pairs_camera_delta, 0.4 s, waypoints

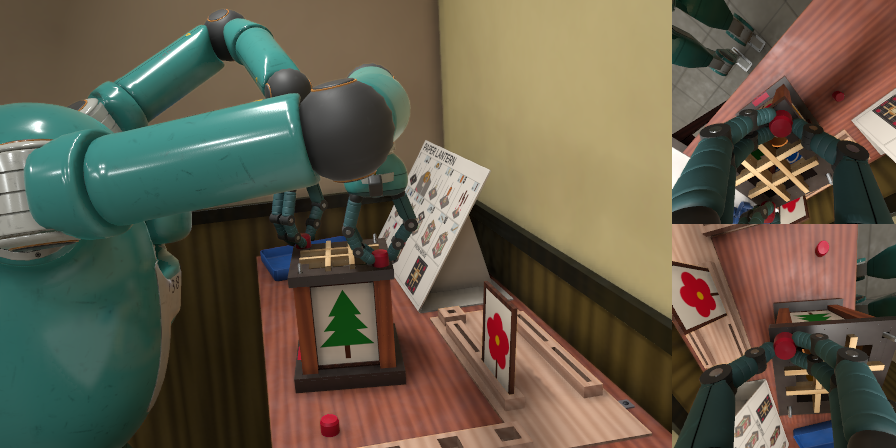R 66 41 929, 8 96 28, -100 8 3, 14, tips 0 -17 145, 12 16 146, -12 13 146. L -54 18 1047, 8 96 27, 63 -26 73, 16, tips 0 16 144, 12 -17 146, -12 -17 146. Base. Camera 506, -9 -96 -27

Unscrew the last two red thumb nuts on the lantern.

R: position x=-2 y=-1 z=+0 rotation rx=-3.3 ry=-41.3 rz=-11.7 grip=+7 thumb thumb_x=+0 thumb_y=-4 thumb_z=+0 index index_x=+0 index_y=+4 index_z=+0 middle middle_x=+0 middle_y=+4 middle_z=+0 | L: position x=-2 y=-1 z=+1 rotation rx=-3.6 ry=-40.7 rz=-12.1 grip=+7 thumb thumb_x=+0 thumb_y=+4 thumb_z=+1 index index_x=+0 index_y=-4 index_z=+0 middle middle_x=+0 middle_y=-4 middle_z=+0 | base forward=+0 left=+0 turn_left=+0.0
